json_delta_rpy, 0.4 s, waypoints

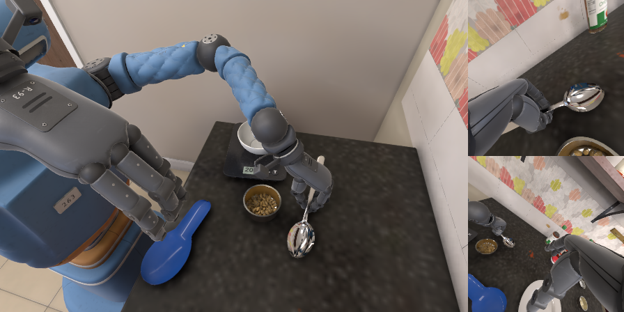R 540 -113 328, 0 0 -100, 100 0 0, 96, tips 17 -13 122, 29 106 124, 6 107 125, -18 107 121. L 742 122 26, 1 -10 -99, -100 -6 0, 0, tips 17 -42 121, 24 -52 124, 6 -50 123, -13 -53 120. Camera 720 -222 549, -28 62 -74, 94 34 -6

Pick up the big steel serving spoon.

{"right": {"position": {"x": 0.0, "y": 0.2, "z": -0.3}}, "left": {"position": {"x": -17.3, "y": 58.1, "z": 0.1}, "rotation": {"roll": -0.1, "pitch": -0.1, "yaw": 5.2}, "thumb": {"thumb_x": 1.4, "thumb_y": -8.5, "thumb_z": -3.1}, "index": {"index_x": -1.0, "index_y": 6.5, "index_z": -2.8}, "middle": {"middle_x": 0.0, "middle_y": 0.7, "middle_z": -0.2}, "ring": {"ring_x": -0.2, "ring_y": 0.1, "ring_z": 0.0}}}
